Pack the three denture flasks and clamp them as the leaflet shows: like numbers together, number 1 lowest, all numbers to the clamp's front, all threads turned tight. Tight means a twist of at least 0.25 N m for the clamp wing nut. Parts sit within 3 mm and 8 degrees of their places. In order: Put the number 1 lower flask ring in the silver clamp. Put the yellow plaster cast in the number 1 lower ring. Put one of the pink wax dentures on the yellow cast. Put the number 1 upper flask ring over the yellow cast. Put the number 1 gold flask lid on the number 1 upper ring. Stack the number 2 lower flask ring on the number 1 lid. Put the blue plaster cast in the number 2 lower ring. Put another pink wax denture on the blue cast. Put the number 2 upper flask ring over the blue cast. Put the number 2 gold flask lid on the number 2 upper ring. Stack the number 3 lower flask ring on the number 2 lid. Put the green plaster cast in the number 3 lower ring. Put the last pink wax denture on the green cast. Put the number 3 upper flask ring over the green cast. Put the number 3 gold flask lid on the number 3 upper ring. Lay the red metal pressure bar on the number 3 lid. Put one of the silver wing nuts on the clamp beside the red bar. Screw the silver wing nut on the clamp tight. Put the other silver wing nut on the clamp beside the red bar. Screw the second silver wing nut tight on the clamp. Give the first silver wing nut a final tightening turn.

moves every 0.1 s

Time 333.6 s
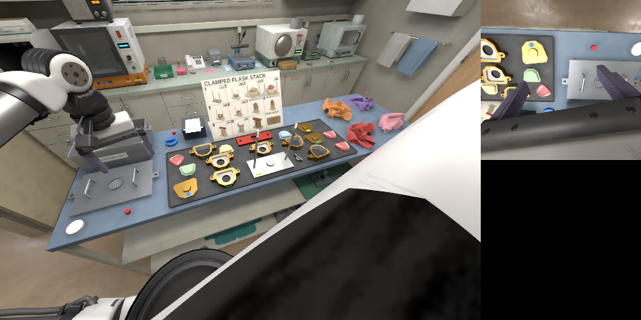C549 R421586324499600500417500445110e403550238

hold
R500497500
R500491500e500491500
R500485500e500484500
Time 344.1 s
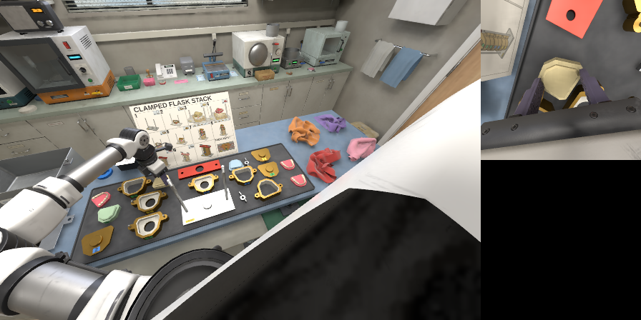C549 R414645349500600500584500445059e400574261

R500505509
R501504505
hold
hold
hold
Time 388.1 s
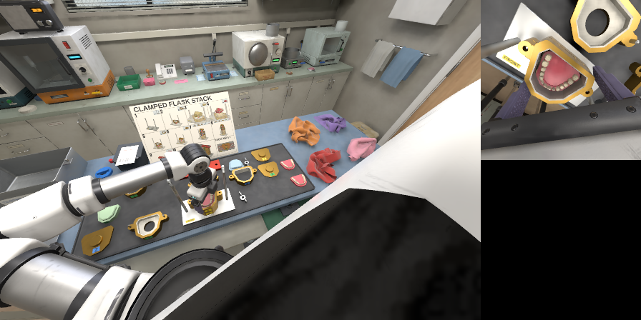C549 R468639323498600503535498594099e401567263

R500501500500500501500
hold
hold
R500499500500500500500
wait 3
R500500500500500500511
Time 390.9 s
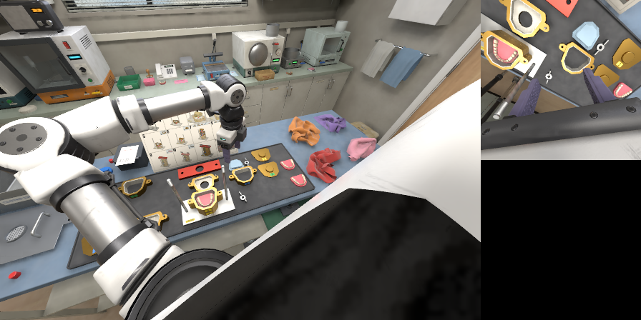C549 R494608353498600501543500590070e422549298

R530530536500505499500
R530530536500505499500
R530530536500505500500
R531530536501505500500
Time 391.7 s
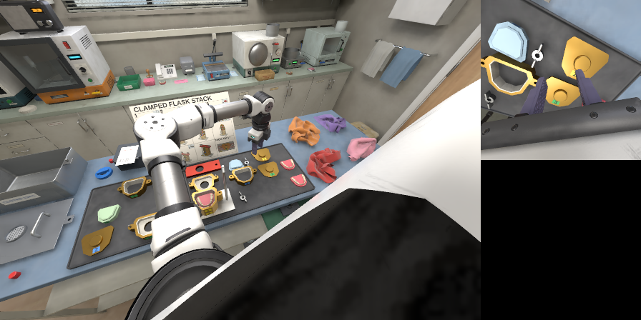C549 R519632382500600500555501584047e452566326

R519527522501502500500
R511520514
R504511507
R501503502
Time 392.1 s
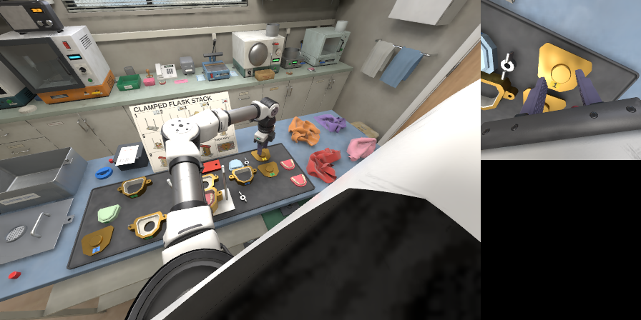C549 R526642391499600500557501582047e461571330

hold
hold
R501507499500501499500
R501514497500502499500
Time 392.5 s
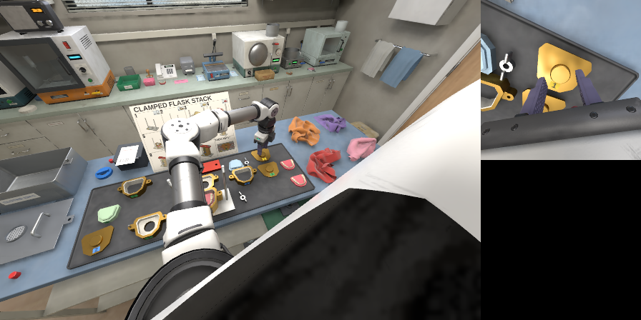C549 R526643390500600500558500582047e461572330

R501516497
R500512499
R500507500
hold
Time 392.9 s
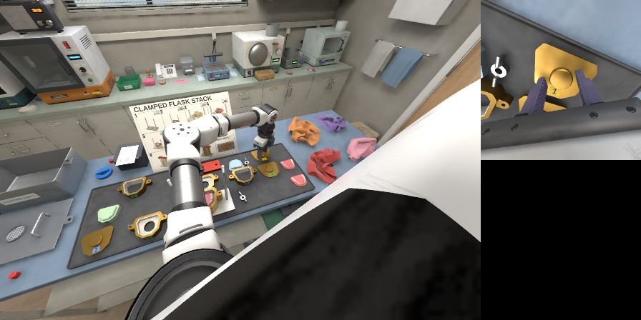C549 R527648390500600500559500581047e460574330

hold
R500500500500500500477
hold
hold
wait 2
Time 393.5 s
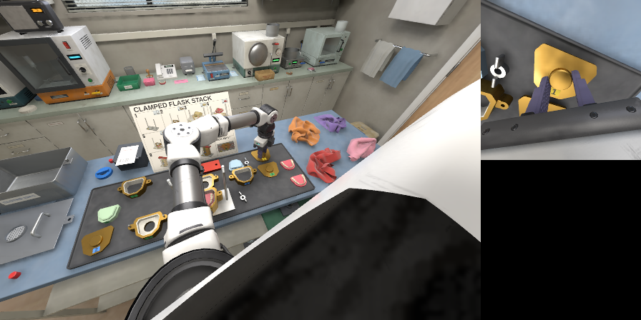C549 R527649390500600500559500581035e460575330

hold
hold
hold
R497487497
R494473493
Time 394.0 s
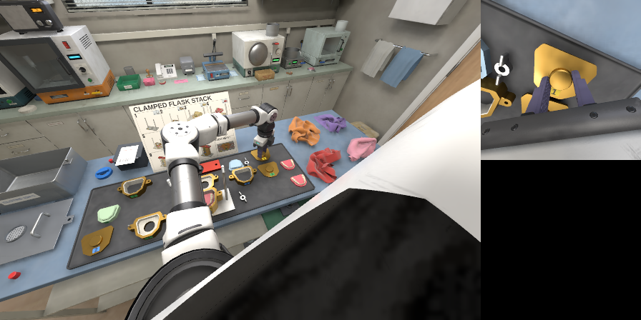C549 R526647389500600500559500581035e460573329

R488460487
R483453481
R479452477e471477483
R479454475e473477482
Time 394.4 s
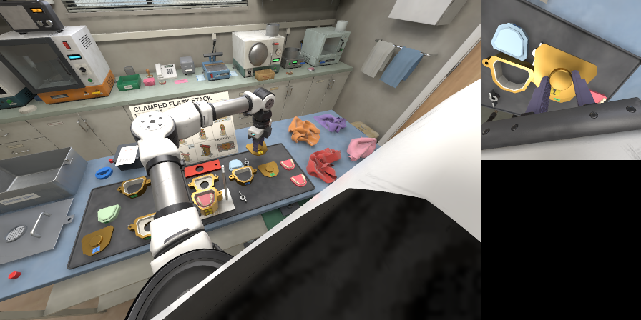C549 R518626380500600501559499581035e449563324

R478455475
R478455475
R477455474
R477455474
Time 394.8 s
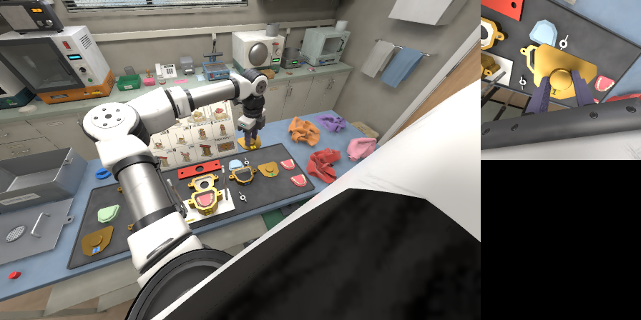C549 R508607369500600501559499581035e438552314

R476457473
R474460470
R471465467500500501500
R469470465e473490464
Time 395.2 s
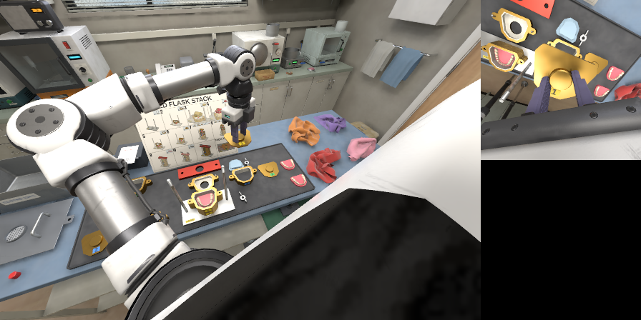C549 R496592355499600501559500581035e428543301

R467477463
R465483461
R464490459
R464498459500500500500
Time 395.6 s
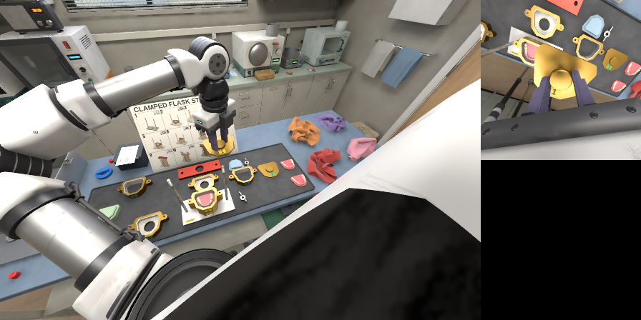C549 R481586338499600501559500581035e415542282

R465508460e473517453
R467518463
R474531470
R482542478
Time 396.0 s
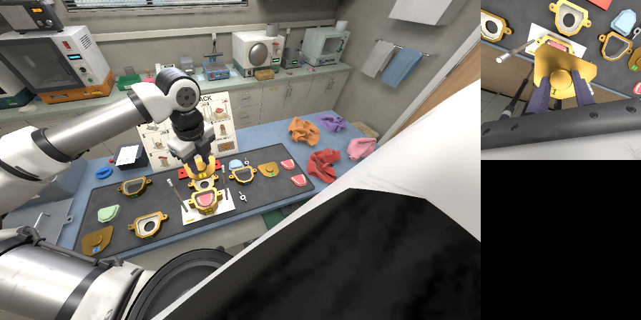C549 R468597324499600501559500581035e405551263

R490549487
R496552494
R499551498e494528500
R500548499
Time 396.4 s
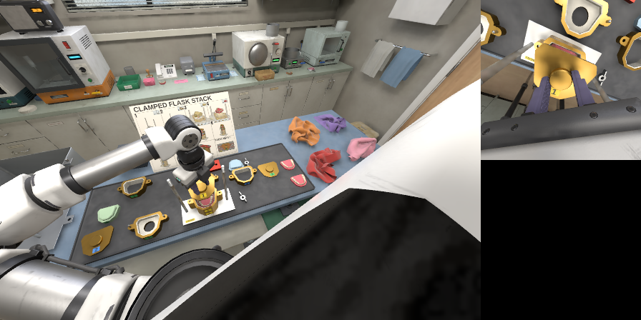C549 R466620321499600501559500581035e401563259

R500539500
R500527500
R501513500
hold
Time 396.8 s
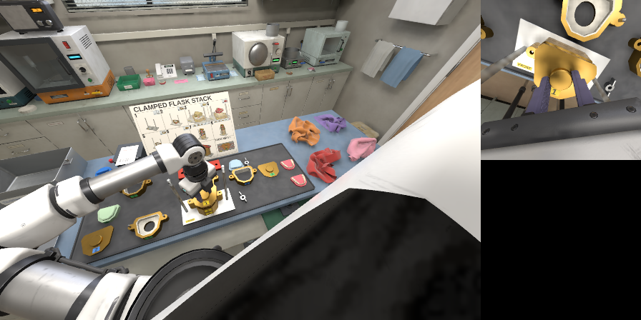C549 R466631321499600501559500581035e401569260

hold
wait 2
R499501500
R499503500
R500503499
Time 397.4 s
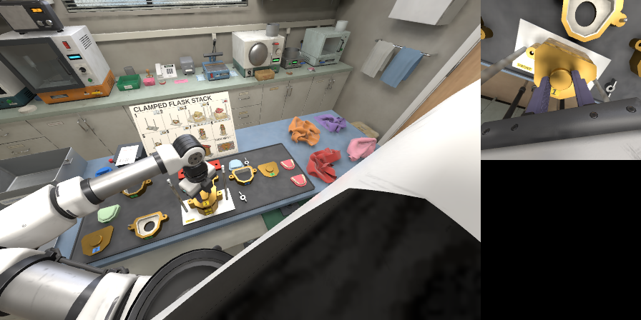C549 R466631321499600501559500581035e400569260

R500503499
R500504500
R500504500
R500504500
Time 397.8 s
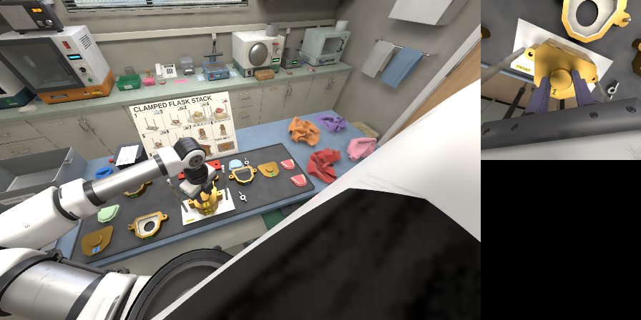C549 R466634321499600501559500581035e400570260

R500503500
R500501500
hold
hold
R500499500
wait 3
R500500500500500500512
hold
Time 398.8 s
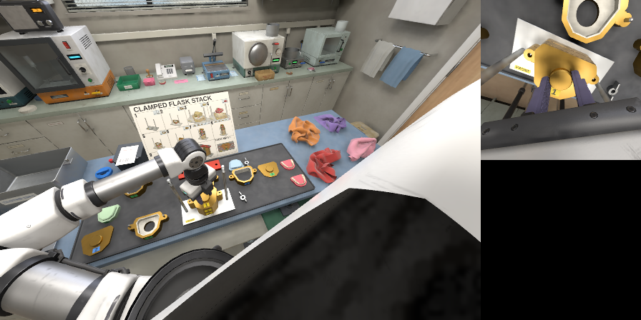C549 R466634321499600501559500581035e400571260

hold
hold
hold
hold
R500497501
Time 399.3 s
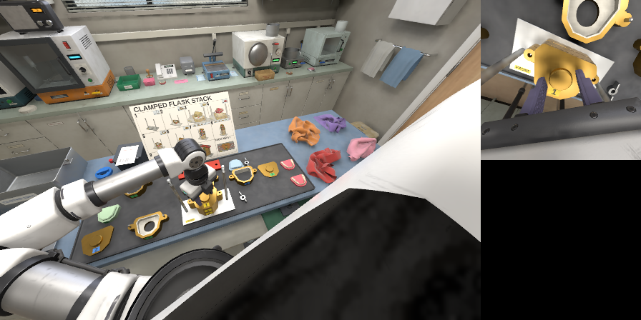C549 R466634321499600501559500581047e400571260

R499489503
R497483509
R494482521
R490486532500500500540
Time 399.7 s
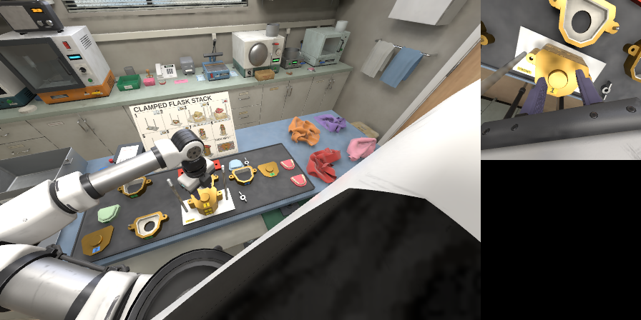C549 R465628326499600501559500581047e401568262

R487495539500500500540
R488503538501500500540
R490510530501500500540
R493513521500503500540
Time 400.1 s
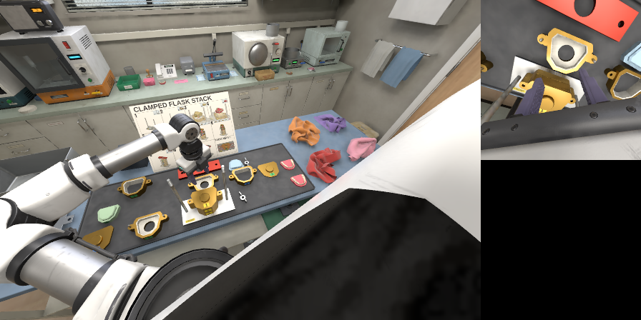C549 R460629341499600501559500581064e403568271

R497510511500512500540
R499506505501521500532
R499504502501528500500
R500503501500532500500
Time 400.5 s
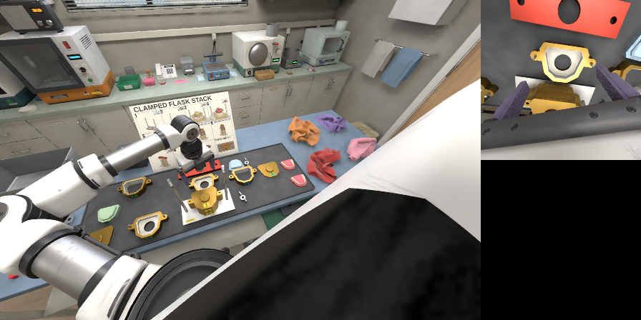C549 R459632345500600501575500566108e404571273

R500502501500533500500
R500501500500533500500e500507501
R499501500500533500500
R500502501500533500500
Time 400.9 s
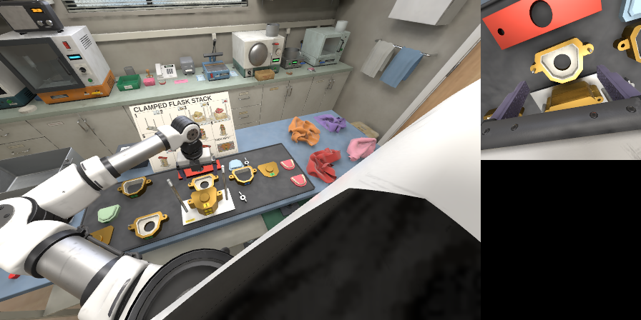C549 R459633345500600500599500515110e404573273

R500503501500533500500
R500502501500534499500
R499502501500535499500
R499504501500530500500
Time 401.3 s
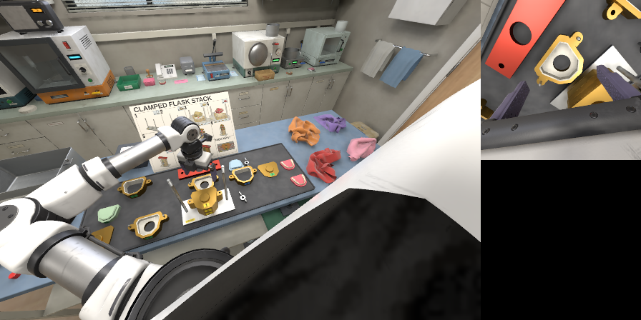C549 R458634345500600500593500464110e404574273

R500508501500517500500
R500509501500506500500
hold
hold
